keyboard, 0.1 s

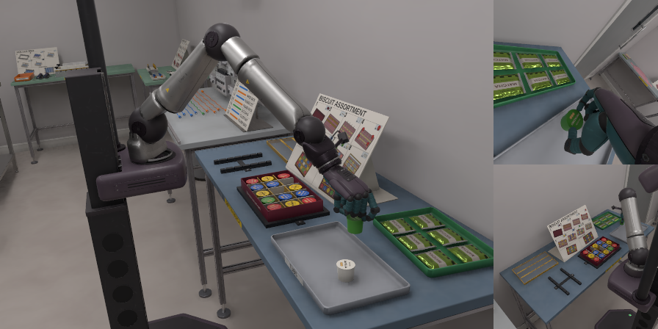R 221 515 993, 2 100 0, 71 -1 -70, 22, tips 17 21 107, 17 71 108, 6 44 64, -10 42 57, -21 41 52. Base. Camera 1460, -3 34 94, 100 7 0

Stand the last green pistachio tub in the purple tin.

> a8 w25 x15
